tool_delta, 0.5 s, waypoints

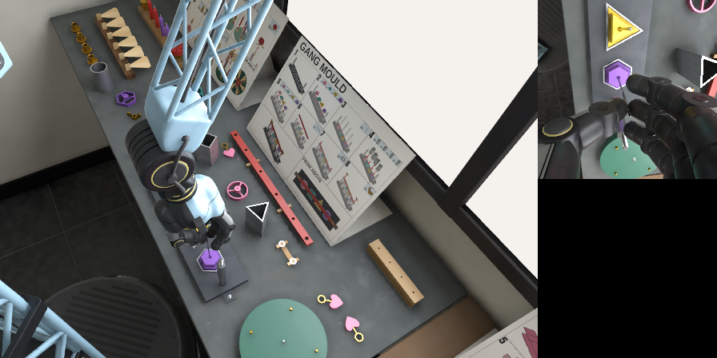R -85 759 395, 16 99 6, 85 -17 50, 0, tips 0 -12 175, 30 7 177, 0 10 179, -30 7 177. Camera 905, 5 82 57, 100 -6 0

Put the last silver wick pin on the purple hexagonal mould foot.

R500498514499501500501t500503498i500500500m500494497r500501499
